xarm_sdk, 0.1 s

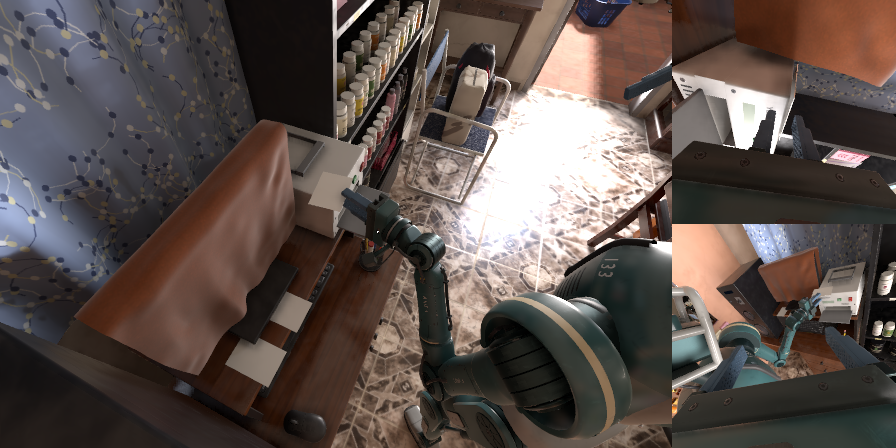R 278 -100 428, 8 92 -37, 96 -17 -22, 110. L 483 329 158, 89 44 -4, 4 1 100, 24. Camera 52 517 719, 55 -20 -81, -35 -94 0
right.set_servo_cartesian([278.5, -99.7, 428.1, -149.8, -64.4, 52.1])
right.set_gripper_position(850)
left.set_servo_cartesian([483.1, 328.8, 158.3, 92.2, -0.4, 116.4])
left.set_gripper_position(187)

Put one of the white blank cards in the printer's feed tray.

right.set_servo_cartesian([278.3, -99.7, 428.1, -149.7, -64.4, 52.1])
left.set_servo_cartesian([486.8, 325.4, 158.4, 91.6, -0.5, 125.4])
